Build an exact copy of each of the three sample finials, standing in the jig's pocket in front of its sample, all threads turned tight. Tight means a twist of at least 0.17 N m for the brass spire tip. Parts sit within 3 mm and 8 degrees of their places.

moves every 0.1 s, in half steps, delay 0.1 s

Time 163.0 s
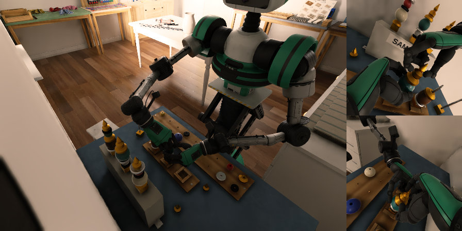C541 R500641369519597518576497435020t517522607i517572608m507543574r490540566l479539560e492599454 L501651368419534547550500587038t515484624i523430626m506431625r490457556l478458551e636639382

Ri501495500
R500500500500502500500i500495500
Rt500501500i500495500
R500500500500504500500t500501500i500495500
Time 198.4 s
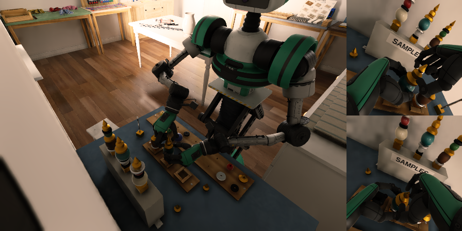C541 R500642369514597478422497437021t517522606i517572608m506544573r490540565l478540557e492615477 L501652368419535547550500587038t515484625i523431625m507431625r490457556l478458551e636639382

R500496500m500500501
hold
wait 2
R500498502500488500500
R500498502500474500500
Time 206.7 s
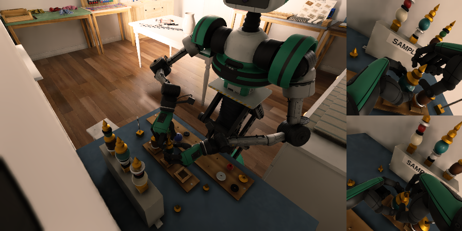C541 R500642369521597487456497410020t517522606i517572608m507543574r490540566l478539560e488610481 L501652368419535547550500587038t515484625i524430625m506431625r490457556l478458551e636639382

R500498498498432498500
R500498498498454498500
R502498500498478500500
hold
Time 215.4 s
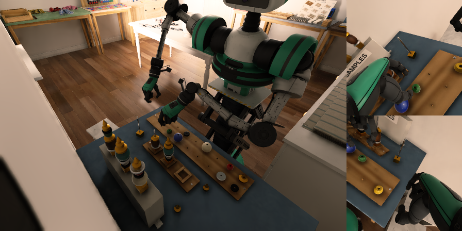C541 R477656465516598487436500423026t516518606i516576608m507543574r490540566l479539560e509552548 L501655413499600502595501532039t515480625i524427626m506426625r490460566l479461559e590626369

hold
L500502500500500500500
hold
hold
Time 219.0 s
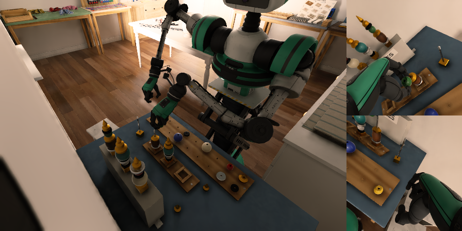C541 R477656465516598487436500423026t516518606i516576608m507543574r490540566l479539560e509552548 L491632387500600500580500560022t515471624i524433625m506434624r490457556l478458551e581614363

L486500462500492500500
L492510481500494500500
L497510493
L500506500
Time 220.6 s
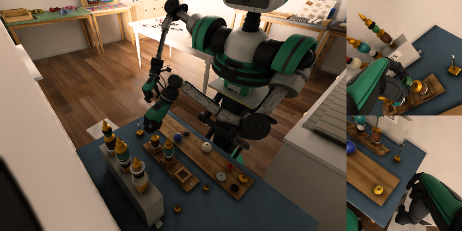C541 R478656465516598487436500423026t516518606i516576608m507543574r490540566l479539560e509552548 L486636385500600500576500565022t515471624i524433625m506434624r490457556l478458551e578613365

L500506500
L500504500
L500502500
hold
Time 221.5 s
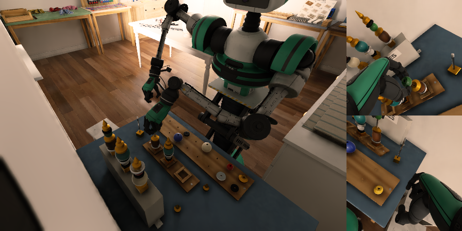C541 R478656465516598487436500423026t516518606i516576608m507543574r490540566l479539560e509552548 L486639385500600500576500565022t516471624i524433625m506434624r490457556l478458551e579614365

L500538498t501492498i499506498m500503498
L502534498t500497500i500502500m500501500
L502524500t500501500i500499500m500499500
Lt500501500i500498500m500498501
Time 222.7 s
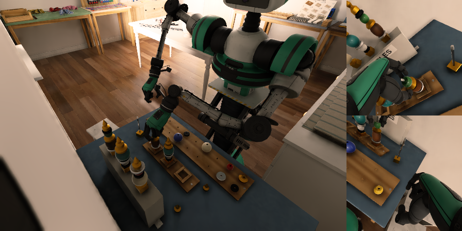C541 R478656465516598487436500423026t516518606i516576608m507543574r490540566l479539560e509552548 L486646385500600500576500565039t515480624i524426625m506426625r490460561l479460557e580616366

L493464507503496504500i500498500e485486499
L483450520505488507500r500500502
L466450537510480510500r500500502l500500501
L451462554513476514500
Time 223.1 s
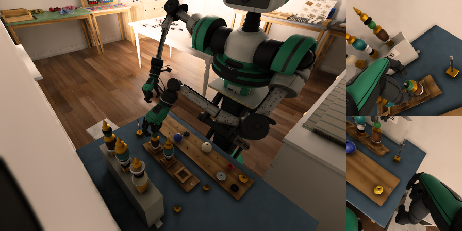C541 R478656465516598487436500423026t516518606i516576608m507543574r490540566l479539560e509552547 L483637389496600503571501570043t515482624i524424625m506424625r491460564l479461559e576614368

L444478568514472518500r500500502e447472543
L440490571514470518500e447454531
L443496564514472518500e448448526
L450502559513478514500e457454531
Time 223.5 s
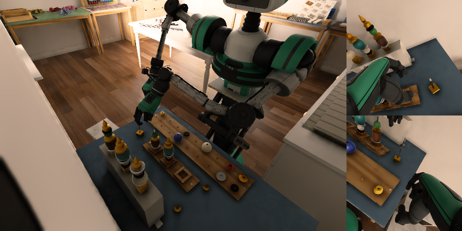C541 R477656465516598487436500423026t516518606i516576608m507543574r490540566l479539560e509552548 L470634403482598511556501583044t515483624i524424625m506424625r491460566l479461559e565606376

L462504546508484511500e467462529
L474502534505490507500e476472523
L483502520e486486513
L493500507502498502500
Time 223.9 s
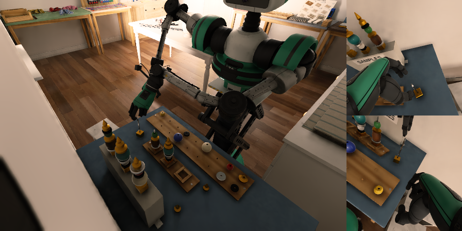C541 R478656465516598487436500423026t516518606i516576608m507543574r490540566l479539560e509552548 L464635410476596513549500587044t515483624i524424625m506424625r491460566l479461559e560600381

hold
hold
hold
L500514500e499494496
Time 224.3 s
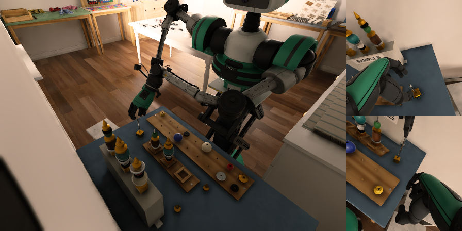C541 R478656465516598487436500423026t516518606i516576608m507543574r490540566l479539560e509552547 L463635410476596514549500587044t515483624i524424625m506424625r491460566l479461559e559600381

L498534498500498500500e499490494
L500564498e497488494
L500586498500496500500e500498500
L500600498e502516512
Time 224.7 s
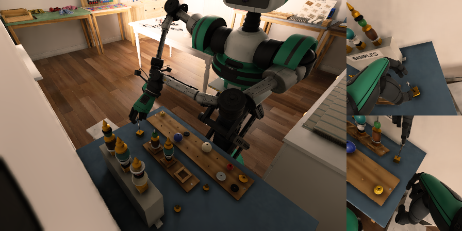C541 R478656465516598487436500423026t516518606i516576608m507543574r490540566l479539560e509552548 L463646410476596513547500588044t515483624i524424625m506424625r491460566l479461559e559599380

L500602500e506532521
L502590500e506532521
L502572500t500497500i500503500m500502500
L500550502t500496500i500502500m500501500
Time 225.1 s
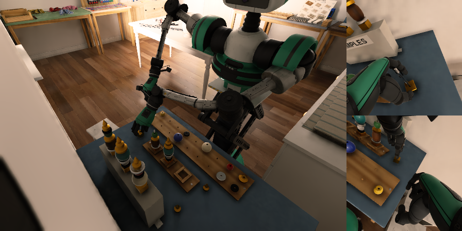C541 R477656465516598487436500423026t516518606i516576608m507543574r490540566l479539560e509552547 L463665410476596513547500588043t515482624i524424625m506425625r491460566l479461559e560604384

L500534500t501488498i499506499m500505499r499500498l500500498
L500516500t500499500i500501500m500500501r499500500l501500500
Lt500492498i500505499m500504499r500500499l500500499
Lt499504501i500499501m500500501r500500501l500500501
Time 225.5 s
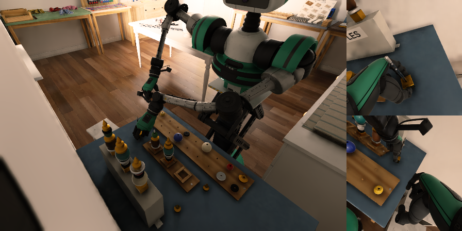C541 R478656465516598487436500423026t516518606i516576608m507543574r490540566l479539560e509552547 L463669410476596513547500588031t516474623i524429625m506428625r490460565l479461559e561606386

Lt499500500i500502500m500502500r500500501
Lt500504501i500503501m500504501
Li500505500
Li500505500m500505500
Lt500501500i500506500m500505500
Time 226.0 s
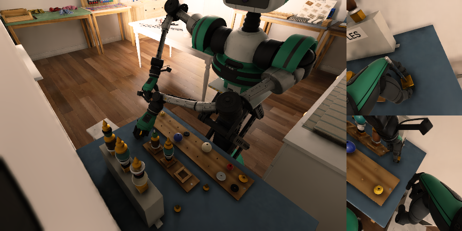C541 R478656465516598487436500423026t516518606i516576608m507543574r490540566l479539560e509552547 L463669409476596513547500588031t515478624i524432626m506432626r490460566l478461559e561606386

Li500506500m500505500
Li500506500m500505500
Lt500499500i500502499m500501499
Lt501485498i499506498m500505498r500500499l501500499
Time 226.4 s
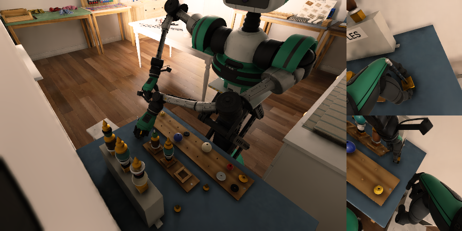C541 R478656465516598487436500423026t516518606i516576608m507543574r490540566l479539560e509552547 L463669409476596513547500588028t515480624i524438626m506437626r490460566l478461559e561606386

Lt502472492i498511495m499510495r500500497l501500497
Lt504464487i497516494m499515493
Lt503466488i498517494r500500497
Li498519493m499517493r500500497l501500498
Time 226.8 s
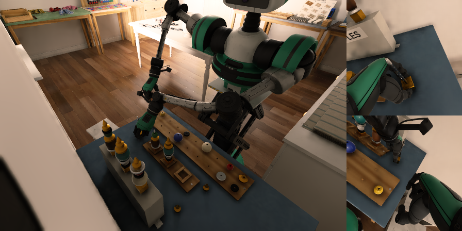C541 R478656465516598487436500423026t516518606i516576608m507543574r490540566l479539560e509552547 L463669410476596513547500588024t515476624i523437625m506437625r490460563l479461557e561606386

Ll501500498
Lt504467488r500500497l500500498
Lr500500497l500500498
L500492500
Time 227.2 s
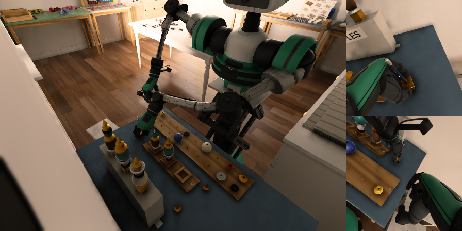C541 R478656465516598487436500423026t516518606i516576608m507543574r490540566l479539560e509552547 L463669409476596513547500588024t515476624i525438625m506437625r490460560l479461554e561606386

L500478500t504466487r500499498l500499498
L500450500
L502420500
L502398500r500499499l500499499e492460471
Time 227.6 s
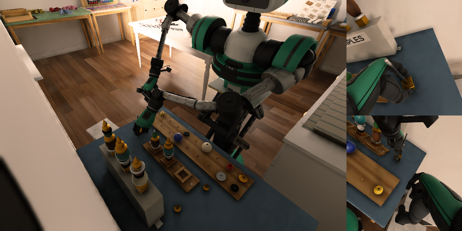C541 R477656465516598487436500423026t516518606i516576608m507543574r490540566l479539560e509552547 L463660410476596513547500588024t515476624i525438625m506437625r490459558l479460552e560604383

L500384500e488450472
L502378498500502500500e484434470
L503378495500504498500r499499499l500499499e486420468
L508378488500506498500e494412460
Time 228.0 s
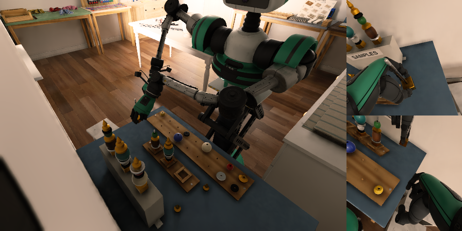C541 R477656465516598487436500423026t516518606i516576608m507543574r490540566l479539560e509552548 L463637409475596513548500588024t515476624i525438625m506437625r490459557l478459552e558591377

L516382479500508498500e503410455
L530390464500508500500r500499499e520434443
L543400449500508500500
L556422432500510500500
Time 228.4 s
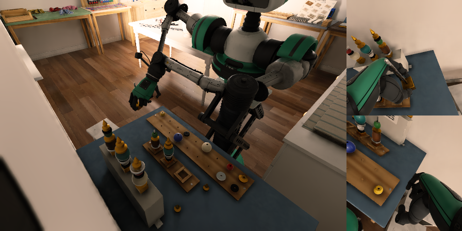C541 R477656465516598487436500423026t516518606i516576608m507543574r490540566l479539560e509552548 L469615403476596514552500585024t515476624i525438625m506437625r490458556l478458551e561578366

L566444418500510500500
L574472408500512498500
L577494405502512498500e592506417
L577514405502512498500e601512423
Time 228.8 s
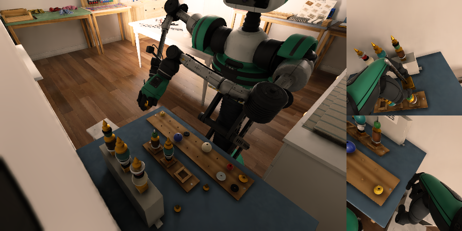C541 R478656465516598487436500423026t516518606i516576608m507543574r490540566l479539560e509552548 L483608386477596516559500581024t515476624i525438625m506437625r490457556l478458551e576577349

L574530410500512500500e609518432
L573544413500512500500e608524446
L569556417500510500500e606526459
L564566422500510500500e606526469
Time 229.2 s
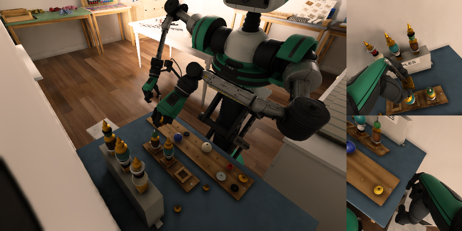C541 R478656465516598487436500423026t516518606i516576608m507543574r490540566l479539560e509552548 L498616369478596518565501576024t515476624i525438625m506437625r490457556l478458551e598582338

L559576427502512498500e600524479
L554582434502512498500e591522486
L549590439500510500500e580524495
L543598449500510500500e567522499
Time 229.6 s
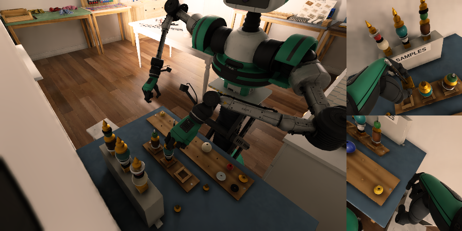C541 R478656465516598487436500423026t516518606i516576608m507543574r490540566l479539560e509552548 L509632355481596520571500570024t515476624i525438625m506437625r490457556l478458551e616587334

L536604456500508500500t505466487i496518493
L528604468500508500500
L520596478500506500500
L511576486500504502500
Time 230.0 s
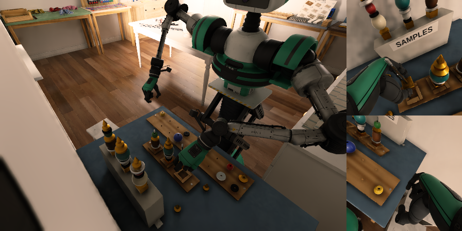C541 R478656465516598487436500423026t516518606i516576608m507543574r490540566l479539560e509552548 L515653348482596521575499566024t516476624i524438625m505437625r490457556l478458551e624592336

L505556495500504502500
L502534498
L500518500
hold
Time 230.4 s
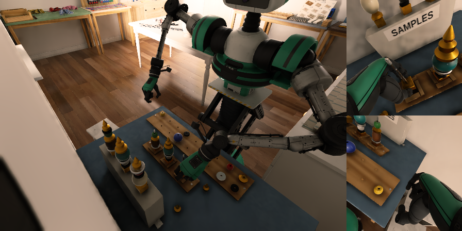C541 R478656465516598487436500423026t516518606i516576608m507543574r490540566l479539560e509552547 L516662347482596521576500565024t516476624i524438625m505438625r490457556l478458551e625595337

L500502500
hold
hold
hold
L503500504498500500500
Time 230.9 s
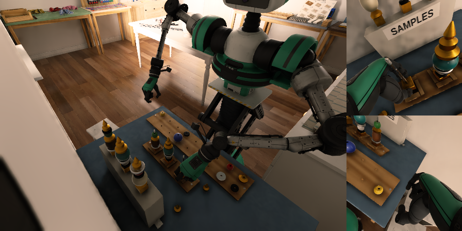C541 R478656465516598487436500423026t516518606i516576608m507543574r490540566l479539560e509552548 L516662347482596521576500565024t516476624i524438625m505438625r490457556l478458551e624595337

L505504505496500501500
L507506505
L504506501
L502508500
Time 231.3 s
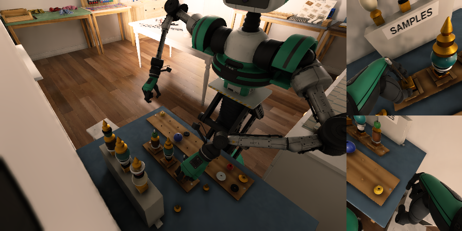C541 R478656465516598487436500423026t516518606i516576608m507543574r490540566l479539560e509552548 L517663348482596520576501565024t516476624i524438625m505438625r490457556l478458551e625596337

L500510500t503466487m500515493
L500510502
L500508502
L502506500e498496498
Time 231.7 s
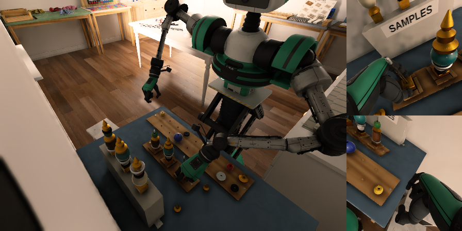C541 R478656465516598487436500423026t516518606i516576608m507543574r490540566l479539560e509552548 L517665348482596520576501565024t516476624i524438625m506437625r490457556l478458551e625597337

L500506498
L500502498
hold
hold
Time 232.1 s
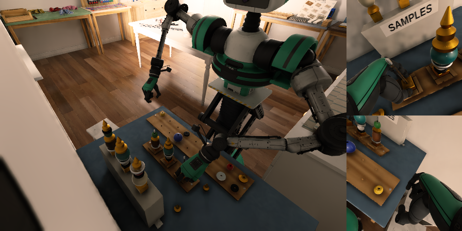C541 R478656465516598487436500423026t516518606i516576608m507543574r490540566l479539560e509552548 L517666348482596520576501565024t516477624i524438625m506438625r490457556l478458551e624596337

Lt500482495i498509497m500507497
Lt500499500i500501500m500501500
Lt500501500i500499500m500499500
Lt500501500i500498500m500498500
Lt500500499i500497500m500497500
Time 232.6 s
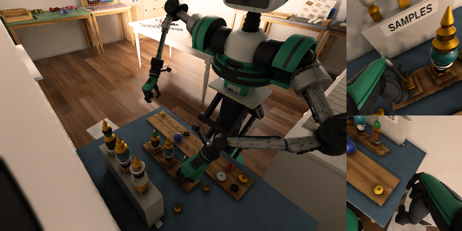C541 R478656465516598487436500423026t516518606i516576608m507543574r490540566l479539560e509552548 L517666348482596520576501565027t516480625i524437626m506438625r490457556l478458551e624597337

Lt500501500i500497500m500496501
Lt500505500i500490500m500488501r500500503l501502502
Lt499506500i500490500m500485501r500501503l500501503
Lt499502500m500484501r500502507l501502506
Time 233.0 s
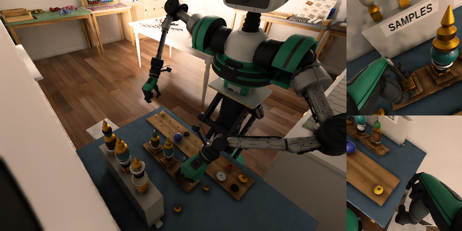C541 R478656465516598487436500423026t516518606i516576608m507543574r490540566l479539560e509552547 L517666348482596520576501565037t516483624i523430626m506432624r490458557l478459552e624596337

Lt499499500m499488501r500501504l500500504
Lt500497500m500499500r500501503l500500502
Lt500498500m500504500r500500502l500500502
Lm500506500r500500502
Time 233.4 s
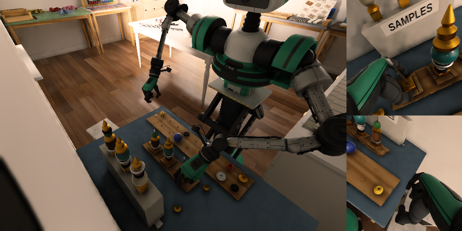C541 R478656465516598487436500423026t516518606i516576608m507543574r490540566l479539560e509552547 L517666348482596520576501565045t515483624i524425626m506420625r490459562l478460556e624597337

Lr500500502
Lr500500502l500500501
R498500498 L500496500r500500502
R490500492 L500486500l501500501
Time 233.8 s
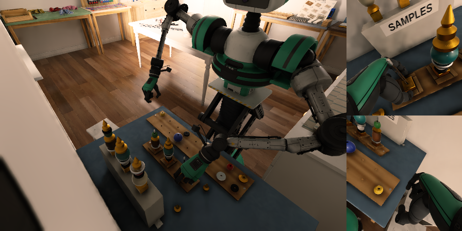C541 R477656465516598487436500423026t516518606i516576608m507543574r490540566l479539560e509552547 L517666348482596520576501565043t515482624i524425626m506425625r490459565l478460558e624596337

R480500479 L500470500
R469500457500504500500 L500444500l501501501
R465502435500506500500 L500418500
R484504418498514502500 L502400500500504500500
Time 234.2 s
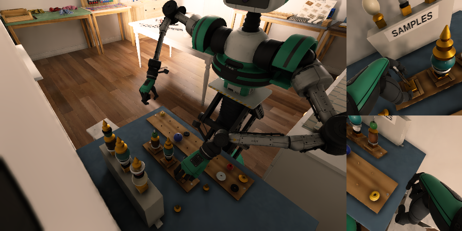C541 R472656457516598487435501424026t516518606i516576608m507543574r490540566l479539560e504559546 L517656348481596520576501565042t515482624i524425626m506425625r490459566l479461559e626593336

R510506406498524502500 L508394498500508500500e520450488
R538506403498532502500 L526400497500512500500
R556506410498536502500 L546416495500514500500
R568506420496538503500 L572448494500518500500
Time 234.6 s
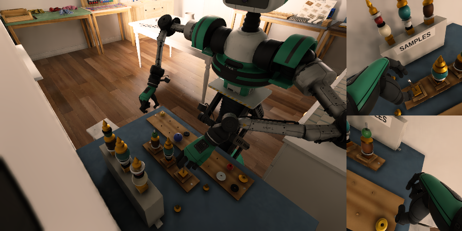C541 R477658438513598483421500438026t516518606i516576608m507543574r490540566l479539560e497577540 L521636348482596520580502560042t515482624i524425626m506425625r490459566l479461560e633584335

R571506427496540503500 L593478494500520500500
R575508435496540501500 L605508494500522500500
R580508438498540500500 L605528494500522502500
R584508441498538500500 L603546494500524502500
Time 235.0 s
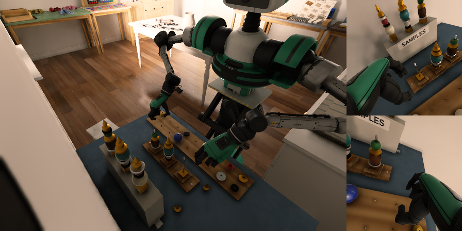C541 R492659424507597477407498463026t516518606i516576608m507543574r490540566l479539560e492598527 L541636347485596522588503547042t515482624i524425626m506425625r490459566l479461560e653578340

R591508442498538500500 L601554495500524500500
R596508447498536500500e529612388 L597560495500524500500
R599508452498532500500e541598388 L595562494500522500500
R589508466500524502500e545574406 L590564493500520500500
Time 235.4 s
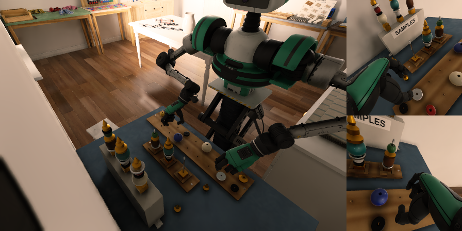C541 R510661413500596474401497487026t516518606i516576608m507543574r490540566l479539560e498621506 L561647346488596524595504532042t515482624i524425626m506425625r490459566l479461560e668573349

R578506481500518502500e544554430 L586564493500520500500
R556504495500510500500 L575558496500516500500
R535502503 L563550498498512500500
R516502507502502500500 L545536499498508500500
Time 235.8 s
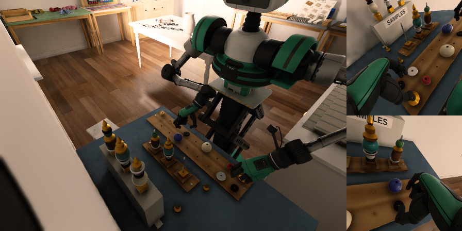C541 R522662411498596474400496496026t516518606i516576608m507543574r490540566l479539560e504629497 L576659345490596525597504522042t515482624i524425626m506425625r490459566l479461560e673569353

L528524499500506500500
R500500500500500500500 L514512497
hold
hold
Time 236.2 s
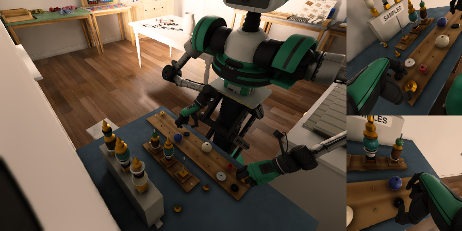C541 R523662411497597474400496496026t516518606i516576608m507543574r490540566l479539560e505629496 L580662345491596525598504519042t515482624i524425626m506425625r490459566l479461560e674569354

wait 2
Lt500503501i500495501m500504498
Lt500512502i497485502m499517488
Lt500522500i496476500m499530468
Lt500525498i493478498m500526458
